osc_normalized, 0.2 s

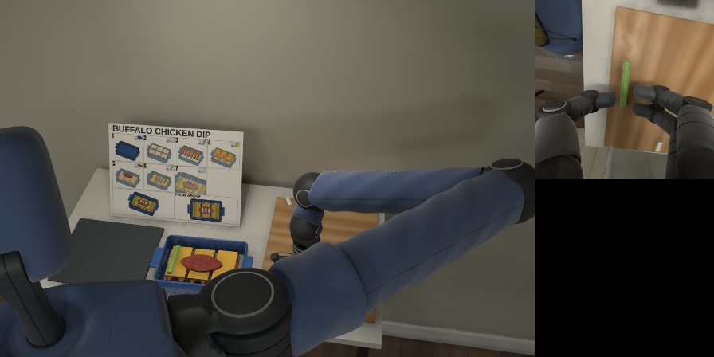R 477 -481 63, -1 0 -100, 93 -35 0, 24, tips 0 -24 158, 15 22 160, -15 22 160. Camera -334 -163 1332, 69 -19 -70, -28 -96 -2

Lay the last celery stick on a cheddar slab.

[-0.001, 0.006, -0.041, 0.001, -0.013, -0.015, 0.68, 0.000, 0.000, 0.000, 0.000, 0.000, 0.000, 0.000, 0.000, 0.000]
